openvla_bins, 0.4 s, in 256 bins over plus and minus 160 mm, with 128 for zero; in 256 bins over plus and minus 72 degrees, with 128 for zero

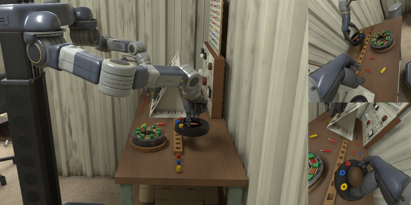R 150 70 1221, 2 94 33, 39 -31 87, 73, tips 15 3 124, 24 91 125, 6 91 125, -10 43 56, -22 42 51. L -13 -33 1440, 1 94 33, -66 -24 71, 10, tips 15 -29 125, 15 -65 126, 6 -43 74, -10 -40 66, -21 -39 60. Base. Camera 583, -1 -94 -33

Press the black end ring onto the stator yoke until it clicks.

40 125 135 128 128 128 156 128 128 128 128 128 128 128 128 128 128 128 128 128 128 128 128 128 128 128 128 128 29 128 128 128 128 128 128 128 128 128 128 128 128 128 128 128 128 128 128
